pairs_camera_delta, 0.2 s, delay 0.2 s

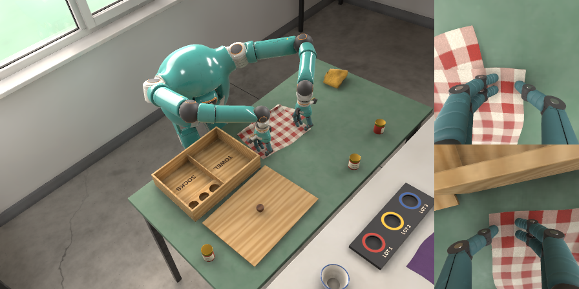R 216 28 1803, 12 66 74, -56 -57 60, 28, tips 0 -23 145, 12 22 147, -12 22 146. L 415 -91 1880, 12 67 73, 56 57 -61, 27, tips 0 22 145, 12 -22 147, -12 -21 147. Base. Camera 1368, -13 -68 -72

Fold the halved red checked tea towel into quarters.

R: position x=+1 y=+4 z=+4 rotation rx=+0.1 ry=-0.1 rz=+0.1 grip=-19 thumb thumb_x=+0 thumb_y=+15 thumb_z=-5 index index_x=+0 index_y=-12 index_z=-3 middle middle_x=+0 middle_y=-11 middle_z=-3 | L: position x=+0 y=+3 z=+4 rotation rx=+0.1 ry=-0.1 rz=+0.0 grip=-18 thumb thumb_x=+0 thumb_y=-14 thumb_z=-5 index index_x=+0 index_y=+10 index_z=-3 middle middle_x=+0 middle_y=+10 middle_z=-3 | base forward=+0 left=+0 turn_left=+0.0
